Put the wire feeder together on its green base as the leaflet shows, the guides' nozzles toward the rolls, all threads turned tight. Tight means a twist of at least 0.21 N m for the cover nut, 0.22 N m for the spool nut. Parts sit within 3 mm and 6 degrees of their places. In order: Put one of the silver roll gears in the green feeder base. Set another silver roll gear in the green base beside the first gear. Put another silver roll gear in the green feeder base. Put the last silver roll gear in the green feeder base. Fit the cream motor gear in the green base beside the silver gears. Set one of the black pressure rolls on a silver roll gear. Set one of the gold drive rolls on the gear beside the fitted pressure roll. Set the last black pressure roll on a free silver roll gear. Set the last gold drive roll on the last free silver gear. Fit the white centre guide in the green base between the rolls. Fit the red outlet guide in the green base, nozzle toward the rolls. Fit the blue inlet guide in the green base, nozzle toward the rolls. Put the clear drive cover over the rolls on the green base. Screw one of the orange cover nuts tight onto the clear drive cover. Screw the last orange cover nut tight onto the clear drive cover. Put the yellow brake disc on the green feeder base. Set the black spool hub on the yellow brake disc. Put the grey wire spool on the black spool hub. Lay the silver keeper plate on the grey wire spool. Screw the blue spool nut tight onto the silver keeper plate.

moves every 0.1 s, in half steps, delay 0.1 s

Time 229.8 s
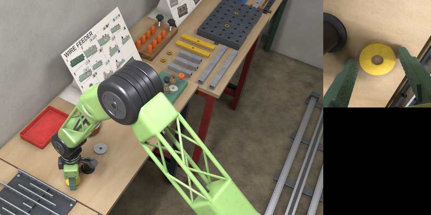C547 R448842465500600500512500401064e498681426

hold
R500500500500498500478
hold
hold
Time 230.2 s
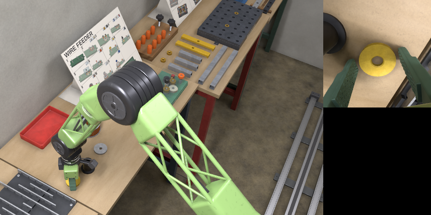C547 R448843465500600500513500401064e497681427

hold
hold
hold
hold
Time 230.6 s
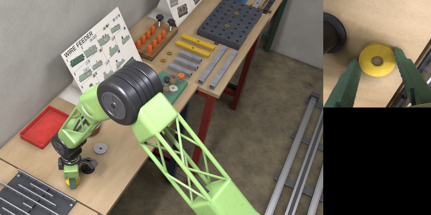C547 R448843465500600500513500401052e497682427

hold
R502484502
R504464504
R514436517500492500500
R527422537498486500500
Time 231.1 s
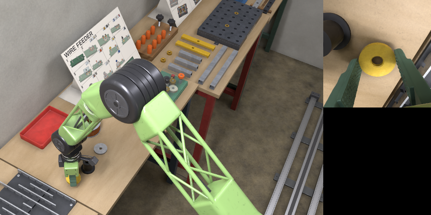C547 R449837466500600500514500401052e499679426

R545432557498478500500
R555452572500472500500
R563468580500468500500
R566476585500466500500
